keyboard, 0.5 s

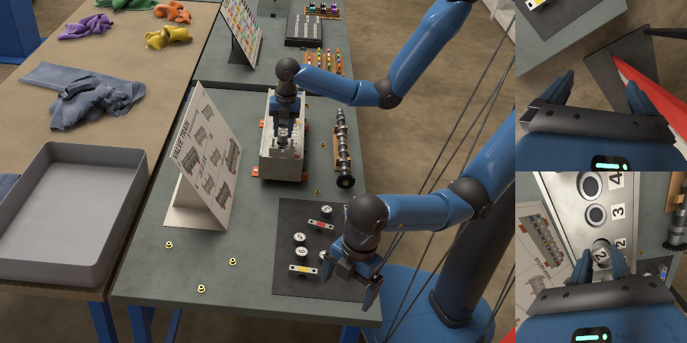R 114 901 1317, 1 100 0, 100 -1 -9, 34. L 222 849 656, -2 100 -1, 74 1 -68, 94. Base. Camera 1057, 2 63 78, 100 -4 0

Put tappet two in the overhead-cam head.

R> d1 f6 s1 x10
